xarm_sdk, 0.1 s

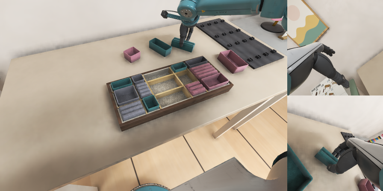R 668 -423 34, 1 -1 -100, 60 -80 1, 34, tips 15 21 124, 21 70 126, 4 71 125. L 460 302 376, 57 0 -82, -82 1 -57, 96, tips 15 12 123, 21 -106 124, 4 -106 125. Base. Head -22 54. Camera 198 -27 393, 55 -22 -81, -37 -93 0
right.set_servo_cartesian([668.0, -422.9, 33.6, 179.3, 0.1, 37.1])
right.set_gripper_position(299)
right.move_thumb(15.2, 21.4, 124.1)
right.move_index(20.7, 69.6, 125.6)
right.move_middle(4.0, 70.6, 125.3)
left.set_servo_cartesian([460.1, 301.6, 376.4, -145.0, 0.2, -90.3])
left.set_gripper_position(850)
left.move_thumb(15.2, 12.0, 123.1)
left.move_index(21.2, -105.7, 124.2)
left.move_middle(4.1, -106.2, 125.3)
base.move(0.0, 0.0, 0.0)
head.move(-21.9, 53.9)

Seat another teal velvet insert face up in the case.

right.set_servo_cartesian([668.0, -422.8, 33.7, 179.3, 0.1, 37.1])
right.set_gripper_position(229)
right.move_thumb(15.2, 24.9, 124.1)
right.move_index(20.7, 63.7, 125.6)
right.move_middle(4.0, 65.6, 125.3)
left.set_servo_cartesian([460.2, 301.6, 376.4, -145.0, 0.2, -90.3])
left.move_thumb(15.1, 12.0, 123.1)
base.move(0.1, -0.2, 0.0)
